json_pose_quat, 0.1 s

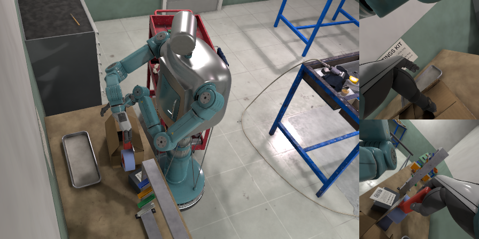R 422 139 314, 1 12 -99, 8 99 12, 15, tips 18 31 124, 21 62 126, 5 61 125. L 396 -106 228, 17 -12 -98, -94 27 -20, 96, tips 15 13 123, 21 -104 125, 4 -106 125. Base. Camera 775 1049 1526, -39 -55 -73, -87 47 11
{"right": {"position": [0.422, 0.139, 0.314], "rotation": [0.001, 0.039, 0.997, 0.060], "gripper": 0.015, "thumb": [0.018, 0.031, 0.124], "index": [0.021, 0.062, 0.126], "middle": [0.005, 0.061, 0.125]}, "left": {"position": [0.396, -0.106, 0.228], "rotation": [0.034, -0.597, 0.795, -0.101], "gripper": 0.096, "thumb": [0.015, 0.013, 0.123], "index": [0.021, -0.104, 0.125], "middle": [0.004, -0.106, 0.125]}, "base": [0.000, 0.000, 0.000]}

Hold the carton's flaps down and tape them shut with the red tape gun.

{"right": {"position": [0.421, 0.139, 0.315], "rotation": [0.001, 0.039, 0.997, 0.062], "gripper": 0.001, "thumb": [0.022, 0.067, 0.107], "index": [0.020, 0.034, 0.112], "middle": [0.005, 0.051, 0.120]}, "left": {"position": [0.387, -0.105, 0.226], "rotation": [0.024, -0.598, 0.796, -0.091], "thumb": [0.016, 0.013, 0.122], "index": [0.021, -0.106, 0.124], "middle": [0.004, -0.106, 0.126]}}
